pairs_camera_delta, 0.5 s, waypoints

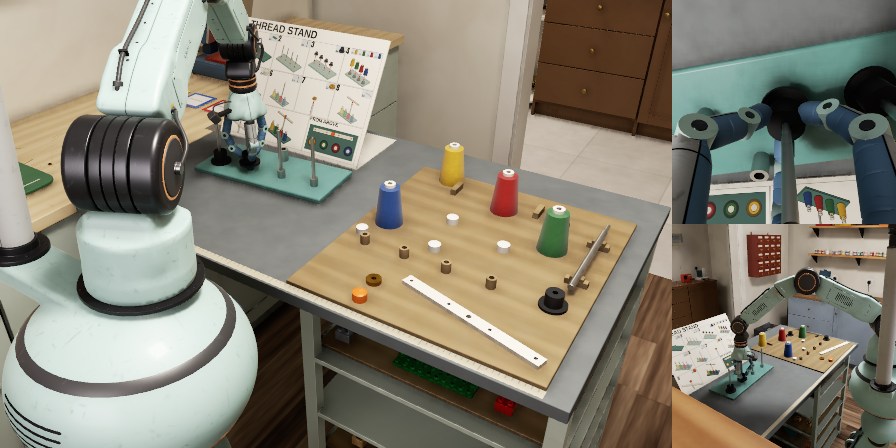R -196 -164 1490, 2 84 54, -36 -50 79, 24, tips 0 -19 146, 19 11 146, -16 10 147. Base. Camera 707, -2 -85 -53

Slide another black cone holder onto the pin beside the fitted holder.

position x=+2 y=+2 z=+1 grip=-15 thumb thumb_x=+0 thumb_y=+12 thumb_z=-5 index index_x=-17 index_y=-9 index_z=-8 middle middle_x=+16 middle_y=-8 middle_z=-8 | base forward=+0 left=+0 turn_left=+0.0
